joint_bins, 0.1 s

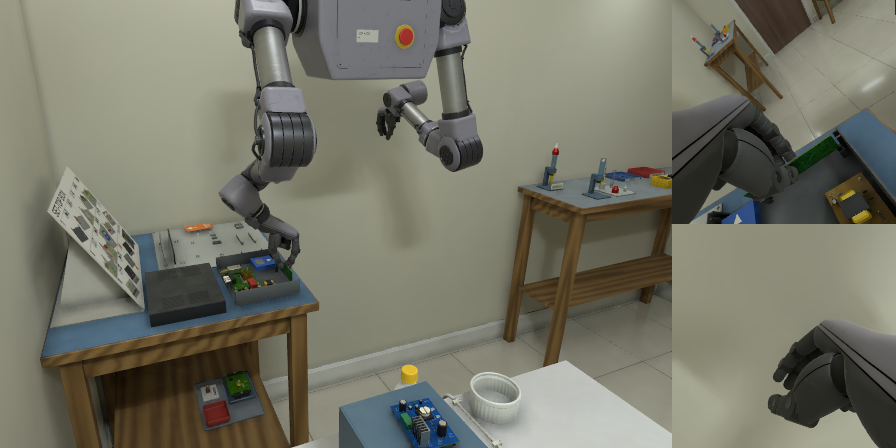R joints -14 10 132 0 -61 0, 440 -316 292, 34 -14 -93, 94 10 33, 14, tips 15 32 124, 22 62 125, 5 62 126, -11 41 66, -27 38 59. L joints -51 5 121 43 -72 -99, 53 184 50, 0 -1 -100, -4 100 -1, 2, tips 15 -37 124, 21 -54 126, 5 -54 125, -12 -43 56, -28 -40 51. Torso joints 639. Base. Camera -1020 515 566, 86 -38 -34, -40 -92 1

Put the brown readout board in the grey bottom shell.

128 128 128 128 128 128 39 128 128 128 128 128 128 128 128 128 128 128 128 128 128 128 127 129 128 131 130 126 0 128 128 128 128 128 128 128 128 128 128 128 128 128 128 128 128 128 128 128
